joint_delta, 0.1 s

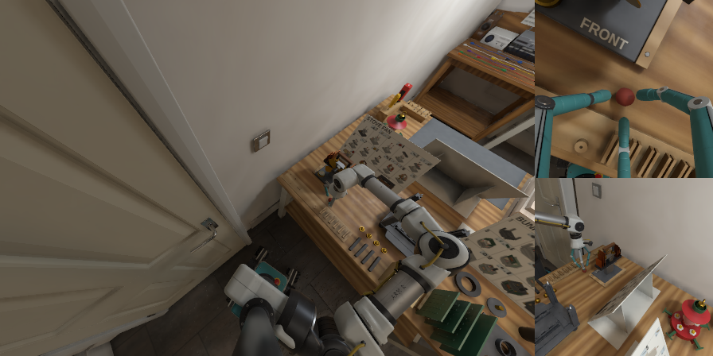R joints 112 25 -122 86 -81 66 -12, 613 -71 41, 15 -6 -99, -36 -93 0, 39, tips 0 -26 200, 23 13 200, -22 13 199. Torso joints 288. Base. Camera 109 32 993, 39 26 -88, 54 -84 0

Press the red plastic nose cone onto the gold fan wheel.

R464634544555526399428499t500500500i500500500m500500500 B500500500
